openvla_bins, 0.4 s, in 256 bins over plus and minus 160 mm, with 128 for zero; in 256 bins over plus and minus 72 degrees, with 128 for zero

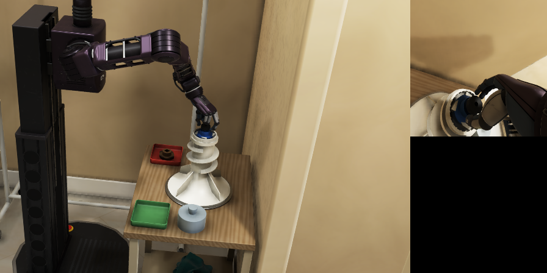R 3 -39 1937, -10 86 50, 87 32 -37, 41, tips 12 12 104, 20 66 105, 5 66 104, -8 34 51, -18 33 46. Base. Camera 1208, 10 -86 -50

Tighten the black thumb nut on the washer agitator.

128 128 128 137 54 85 94 129 134 129 128 123 128 128 123 129 128 128 131 129 127 130 128 128 128
